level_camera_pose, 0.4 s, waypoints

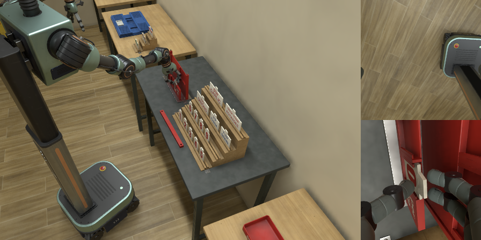R -36 1058 1391, 32 94 14, 88 -34 34, 14, tips 0 -16 145, 12 15 147, -12 15 147. L -657 804 1639, 0 100 0, 71 0 -71, 126, tips 0 75 145, 12 -74 147, -12 -74 147. Base. Camera 1983, 0 71 70, 100 0 0
R491764598532594514588466534014t500500500i500500500m500500500 L336701660500600500571500429126t500500500i500500500m500500500 B500500500

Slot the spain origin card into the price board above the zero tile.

R491760596532594514588466534013t500501500
